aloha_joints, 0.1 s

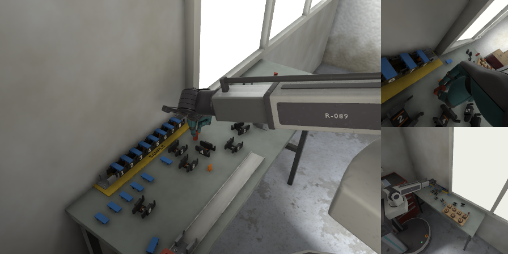R joints -23 72 133 -39 -68 91, 663 149 42, 0 0 -100, 59 -80 0, 8, tips 16 36 121, 24 59 122, 6 58 123, -8 29 70, -17 30 60. Torso joints 689. Base. Camera -45 686 761, 64 -46 -62, -59 -81 0
[-0.404, 1.252, 0.133, -0.687, -1.179, 1.588, 0.09, 0.016, 0.036, 0.121, 0.024, 0.059, 0.122, 0.006, 0.058, 0.123, -0.008, 0.029, 0.070, -0.017, 0.030, 0.060, 0.689, 0.000, 0.000, 0.000]

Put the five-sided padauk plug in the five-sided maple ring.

[-0.398, 1.284, 0.126, -0.675, -1.201, 1.559, 0.00, 0.017, 0.049, 0.117, 0.023, 0.053, 0.120, 0.006, 0.050, 0.119, -0.008, 0.028, 0.066, -0.016, 0.030, 0.059, 0.689, 0.000, 0.000, 0.000]
